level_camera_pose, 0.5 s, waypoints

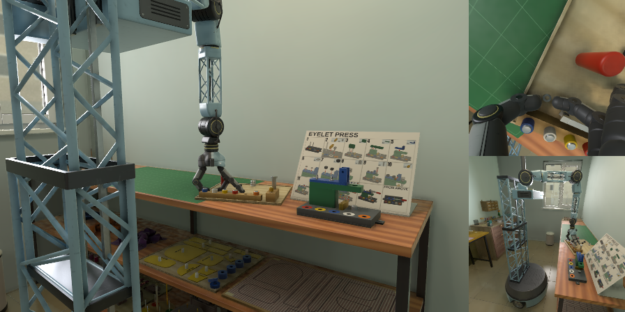R -97 320 1341, -1 100 0, 99 1 12, 17, tips 0 -21 157, 30 122 159, 0 19 160, -30 123 158. Base. Camera 332, 0 12 99, 100 1 0
R476580585499600500599501512017t500500500i500500500m500500500r500500500 B500500500

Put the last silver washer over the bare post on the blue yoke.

R476581585500600501599500511011t500504500i500503497m500496500r500502498
